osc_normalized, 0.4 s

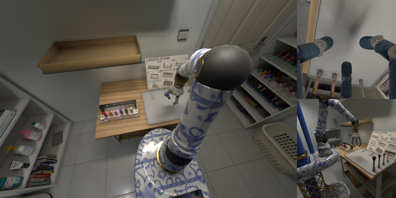R 399 -129 183, 2 0 -100, 98 -18 2, 45, tips 0 -31 147, 27 15 147, -26 15 147. Base. Head -11 54. Camera 12 136 771, 58 -12 -80, -20 -98 0

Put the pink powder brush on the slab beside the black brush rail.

[-0.077, -0.602, 0.001, 0.000, 0.000, 0.000, 0.36, 0.000, 0.000, 0.000, 0.000, 0.000, 0.000, 0.000, 0.000, 0.000, 0.000, 0.000, 0.000, 0.000, 0.000]
